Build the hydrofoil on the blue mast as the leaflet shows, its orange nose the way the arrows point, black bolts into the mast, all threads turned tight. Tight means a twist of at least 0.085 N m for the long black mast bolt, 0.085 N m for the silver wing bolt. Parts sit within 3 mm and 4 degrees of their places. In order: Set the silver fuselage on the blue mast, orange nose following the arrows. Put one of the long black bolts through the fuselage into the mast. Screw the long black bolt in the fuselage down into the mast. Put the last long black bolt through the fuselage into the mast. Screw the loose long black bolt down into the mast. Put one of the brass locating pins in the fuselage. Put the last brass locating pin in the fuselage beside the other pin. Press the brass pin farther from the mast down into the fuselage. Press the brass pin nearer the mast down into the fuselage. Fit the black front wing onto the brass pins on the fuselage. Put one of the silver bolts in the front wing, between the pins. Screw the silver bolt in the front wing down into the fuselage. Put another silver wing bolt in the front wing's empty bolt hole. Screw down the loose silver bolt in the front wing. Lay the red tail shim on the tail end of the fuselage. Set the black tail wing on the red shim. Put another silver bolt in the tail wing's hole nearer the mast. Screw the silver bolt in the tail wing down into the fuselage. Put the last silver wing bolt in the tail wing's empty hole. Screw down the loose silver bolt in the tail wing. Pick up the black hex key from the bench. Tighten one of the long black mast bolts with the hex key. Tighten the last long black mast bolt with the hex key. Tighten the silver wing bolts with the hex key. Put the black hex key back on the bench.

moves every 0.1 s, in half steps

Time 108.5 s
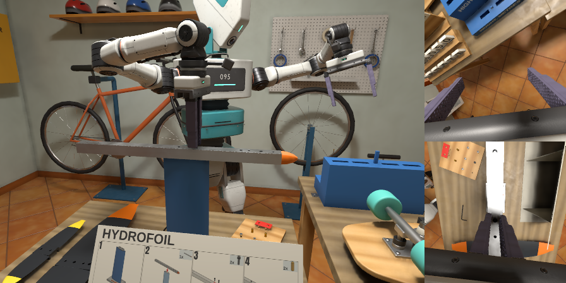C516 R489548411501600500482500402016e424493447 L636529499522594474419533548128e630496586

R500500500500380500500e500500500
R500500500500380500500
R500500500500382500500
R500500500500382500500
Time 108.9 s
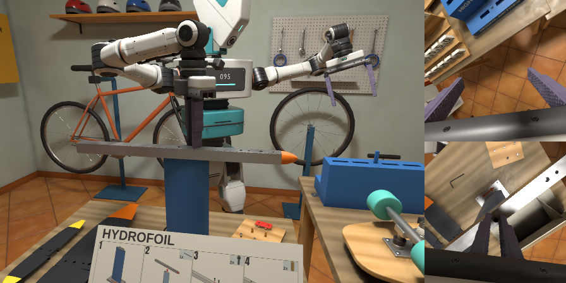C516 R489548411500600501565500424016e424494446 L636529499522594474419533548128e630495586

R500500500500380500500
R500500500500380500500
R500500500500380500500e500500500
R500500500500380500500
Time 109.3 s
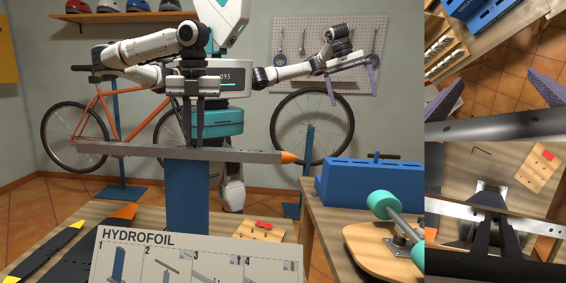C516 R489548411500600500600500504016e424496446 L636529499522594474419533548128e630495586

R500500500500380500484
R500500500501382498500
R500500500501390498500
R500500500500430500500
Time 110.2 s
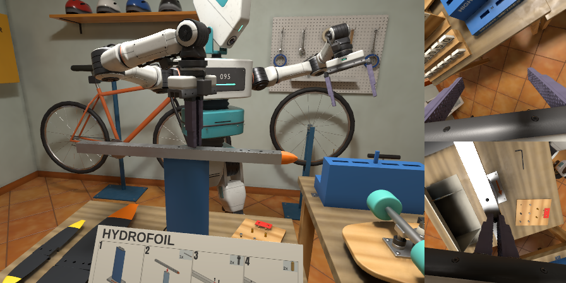C516 R489548411501600501561499579008e425498445 L636529500522594474419533548128e630495586

R498500499499550502500e499492502
R498500499499600502500
R498500499499618502500
R498500499499620502500
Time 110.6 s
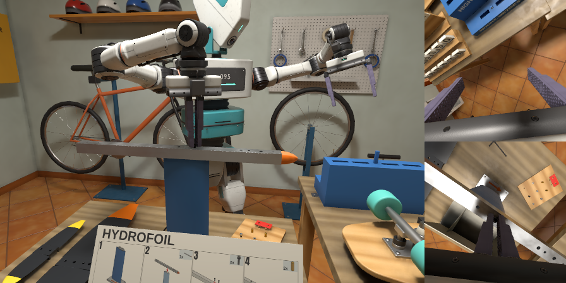C516 R489548411500600500598500522008e424496446 L636529500522594474419533548128e630495586

R498500499500622500500e499490502
R498500499500622500500
R498500499500622500500
R498500499501620502500
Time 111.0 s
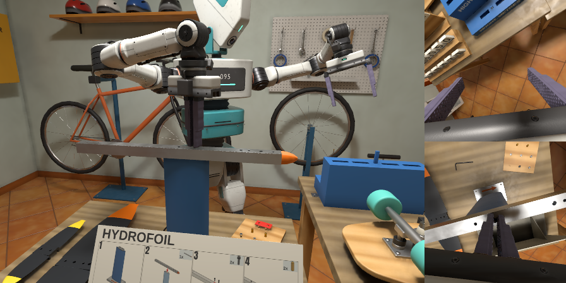C516 R489548411501600500578500437008e424495446 L636529500522594474419533548128e630496586

R498500499502620501500e499492502
R498500499500622500500
R498500499499622502500
R498500499501620502500e501488502
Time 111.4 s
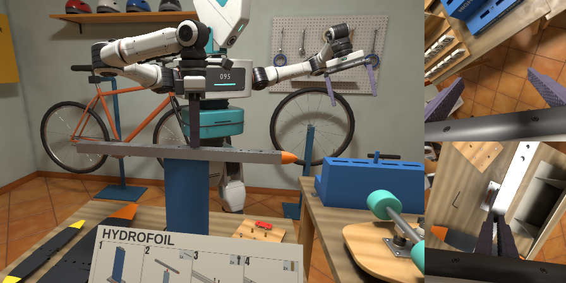C516 R489548411500600500500500400008e424494446 L636529499522594474419533548128e630495586

R498500499499620502500
R498500501500620500500
R498500501500620500500
R498500501502620501500
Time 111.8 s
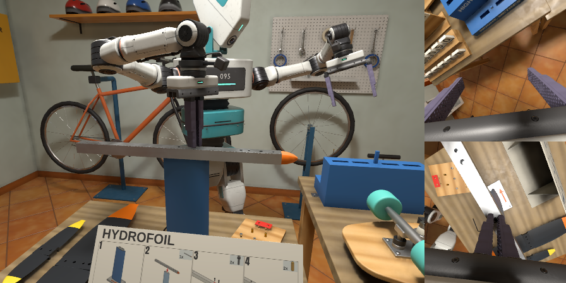C516 R489548411501600500422501438008e424492447 L636529499522594474419533548128e630495586

R498500501501620502500e503488503
R498500501501620502500
R498500501501620502500
R498500501502620501500
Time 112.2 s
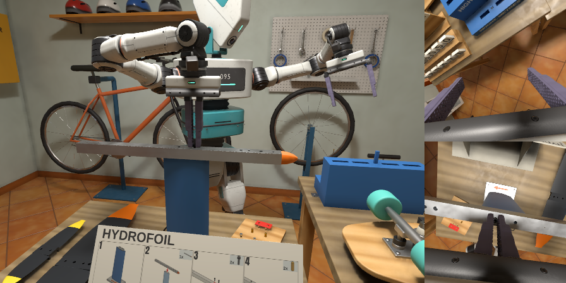C516 R489548411500600500402500522008e424490447 L636529499522594474419533548128e630496586

R498500501500620500500e501488502
R498500501499620502500
R498500501501620502500
R498500501502620501510e503486503
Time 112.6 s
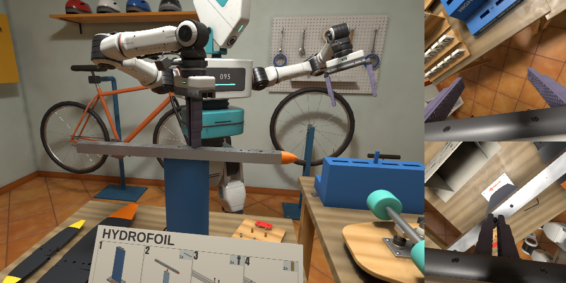C516 R489548411501600500456500590008e424489448 L636529499522594474419533548128e630495586

R498500501502620501508
R498500501501604502500
R498500501501522502500
R502500501500432500500
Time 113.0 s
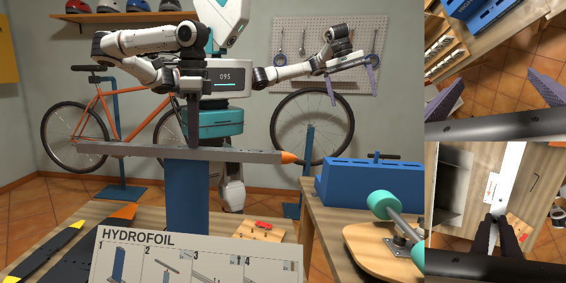C516 R489548411500600501495499600016e424487449 L636529499522594474419533548128e630495586

R502500501500388500500
R500500500500380500500e498504499
R501500498501380498500
R500500500501380498500
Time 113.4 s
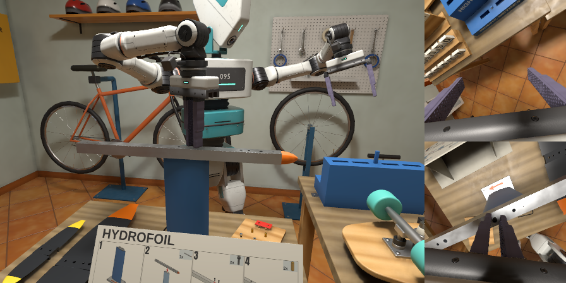C516 R489548411500600501419500559016e424488448 L636529500522594474419533548128e630495586

R500502500498380499500
R500500500498380499500
R500500500500380500500
R500500500500382500500e500502500
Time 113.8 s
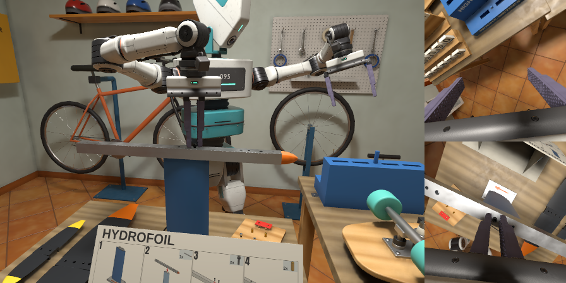C516 R489548411500600500404500473016e424491447 L636529500522594474419533548128e630495586

R500500500500382500500
R500500500501380498500
R500500500501380498500
R500500500500380500500
